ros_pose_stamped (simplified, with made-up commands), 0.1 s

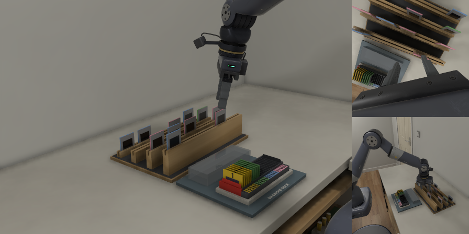R 609 -66 152, 15 10 -98, 76 -65 5, 56. Base. Camera -107 641 458, 75 -58 -33, -62 -78 -3
pose: {position: {x: 0.6089, y: -0.0661, z: 0.1523}, orientation: {x: -0.904, y: -0.418, z: -0.092, w: 0.015}}
gripper: {position: 0.0555}
base: {forward: 0.0000, left: 0.0000, turn_left: 0.000}

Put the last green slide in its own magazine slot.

pose: {position: {x: 0.6439, y: -0.0826, z: 0.1517}, orientation: {x: -0.934, y: -0.341, z: -0.109, w: 0.013}}
